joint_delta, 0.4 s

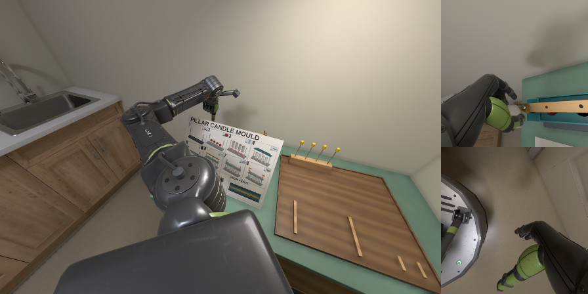R joints 19 27 -108 29 106 -22 20, 122 -333 438, -71 23 -67, 61 -28 -74, 96, tips 15 -12 123, 21 106 124, 4 106 125, -13 107 122, -28 104 102. L joints 103 115 -94 92 52 -80 53, 207 751 1023, -9 2 -100, -22 -98 0, 20, tips 15 -22 124, 15 -71 126, 6 -43 74, -10 -41 66, -22 -40 59. Torso joints 452. Base. Head 73 42. Camera 44 82 1428, 22 71 -67, 96 -29 0

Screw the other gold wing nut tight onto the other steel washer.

R500500500501500500500500t500500500i500500500r500500500 L489437489461470373753499t500501500i500500500m499500500r500500499l500500500 B500500500
